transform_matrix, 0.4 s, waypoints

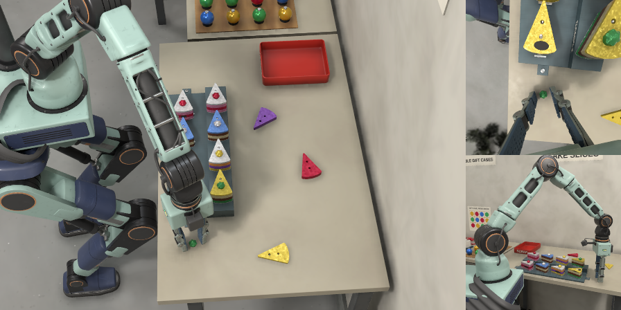R 286 -435 23, 0 0 -100, 98 21 0, 33. Base. Camera 248 -1153 1365, 11 56 -82, 98 -21 -2
matrix: -0.209 0.978 0.001 0.286 0.978 0.209 -0.003 -0.435 -0.004 0.000 -1.000 0.023; gripper: 0.033
base: 0.000 0.000 0.000

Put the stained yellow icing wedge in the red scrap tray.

matrix: -0.209 0.978 0.001 0.285 0.978 0.209 -0.004 -0.432 -0.005 0.000 -1.000 0.055; gripper: 0.036
